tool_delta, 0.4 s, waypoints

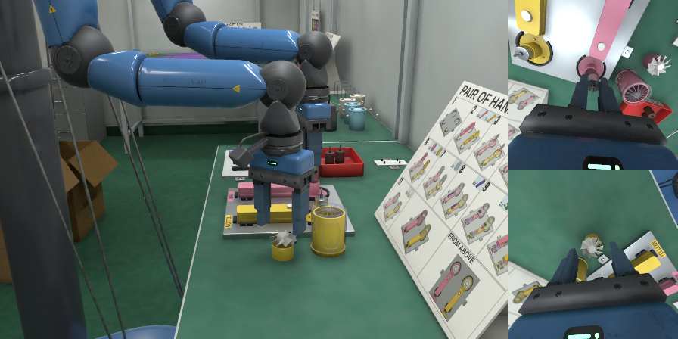R 37 337 742, 0 100 0, -83 0 56, 58. L 116 308 997, 0 100 0, -18 0 98, 22. Base. Camera 1201, -1 31 95, 100 2 0

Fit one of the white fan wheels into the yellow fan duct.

R500500499 L502495514501500500490 B500500500
